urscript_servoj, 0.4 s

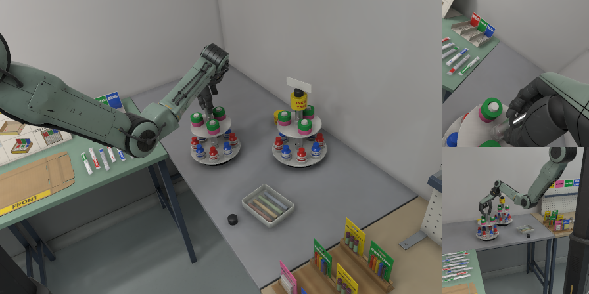R joints 9 31 76 31 -87 -55, 712 18 223, -1 0 -100, 64 77 0, 15, tips 19 37 149, 31 72 150, 8 71 150, -13 51 68. Torso joints 827. Base. Camera -158 -655 893, 63 47 -62, 50 -86 -14
servoj([0.1567, 0.5348, 1.3254, 0.5458, -1.5107, -0.9620])
rq_move(221)
set_thumb([0.019, 0.037, 0.149])
set_index([0.031, 0.072, 0.150])
set_middle([0.008, 0.071, 0.150])
set_ring([-0.013, 0.051, 0.068])
set_torso([0.827])
set_base([0.000, 0.000, 0.0000])

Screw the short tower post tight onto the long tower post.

servoj([0.0716, 0.3953, 1.5475, 0.2253, -1.3393, -0.3471])
rq_move(255)
set_thumb([0.022, 0.051, 0.145])
set_index([0.029, 0.061, 0.146])
set_middle([0.008, 0.068, 0.149])
